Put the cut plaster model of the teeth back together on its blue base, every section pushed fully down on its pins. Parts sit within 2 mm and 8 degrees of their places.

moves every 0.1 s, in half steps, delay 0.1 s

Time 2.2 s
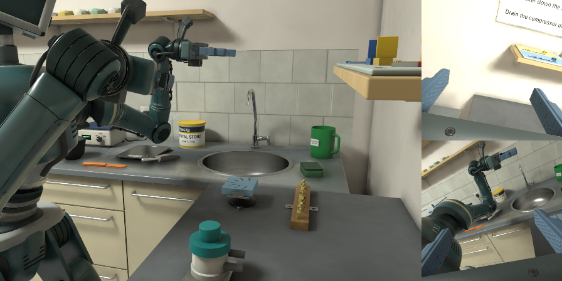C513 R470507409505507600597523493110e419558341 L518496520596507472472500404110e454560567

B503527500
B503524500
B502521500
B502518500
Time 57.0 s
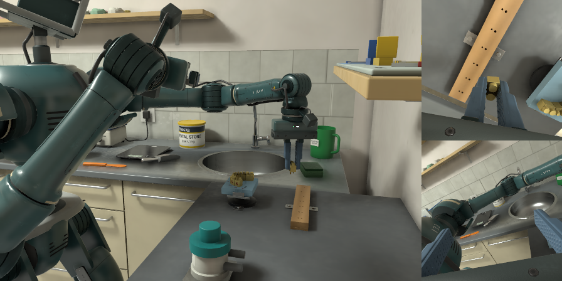C513 R478507425505507600597523493110e426558355 L553572482500600500401500487015e502531537

L443494491500440500500
L443496491500440500500
L444496493500440502500
L444496495500438502500
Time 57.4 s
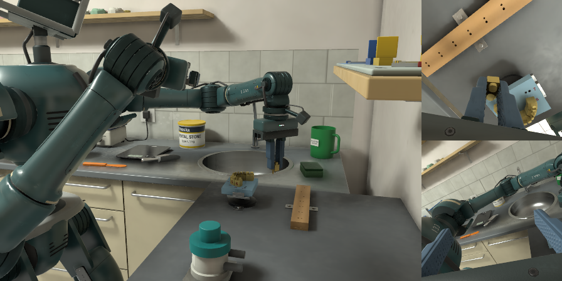C513 R478507425505507600597523493110e426558355 L542571480501600500414501449015e501532541

L444494493500440500500
L448496492500442500500
L458502494500448502500
L470510495500462502500
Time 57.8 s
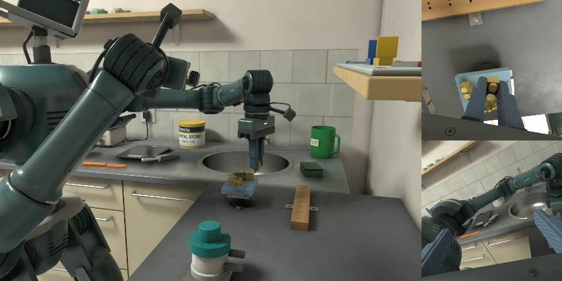C513 R478507425505507600597523493110e426558355 L528570478501600500449500414015e500533545

L482522497500480500500
L490532498500492500500
L496536498
L498530500
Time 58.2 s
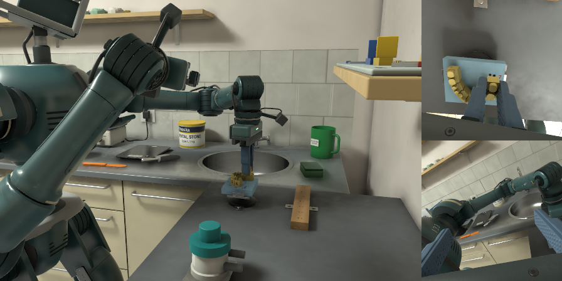C513 R478507425505507600597523493110e426558355 L525575477500600500461500408015e499535546

hold
L500504500
hold
hold
hold
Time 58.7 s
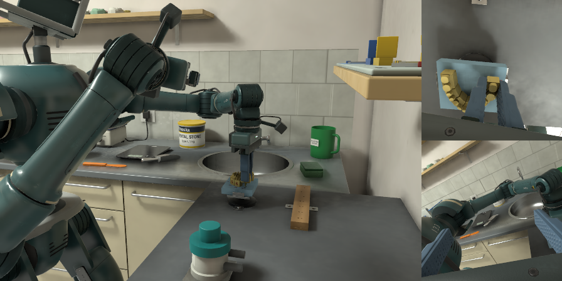C513 R478507425505507600597523493110e426558355 L525579477500600500461500408015e499537546

hold
L498502500
L498506500
L500510500
L500512500
L500512500
